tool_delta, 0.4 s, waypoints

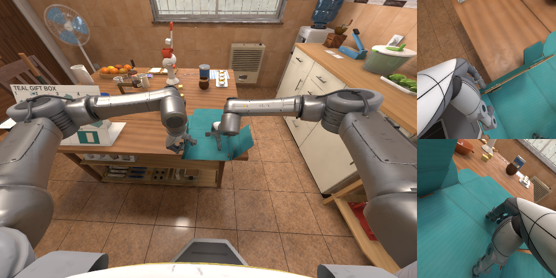R 39 556 508, -5 100 2, -17 -3 98, 104, tips 9 -9 133, 25 111 135, 7 113 135, -11 113 132. L -93 482 399, 52 84 17, 86 -51 -6, 26, tips 15 -20 123, 17 -77 122, 7 -47 80, -11 -43 72. Base. Head 2 47. Camera 573, 0 74 68, 100 0 0

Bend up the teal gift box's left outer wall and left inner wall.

R498498511504501500487t501504500i500501500m501498502r500500500 L509485460485500497503t500500500i499494503m500499500r500500501 B500500500
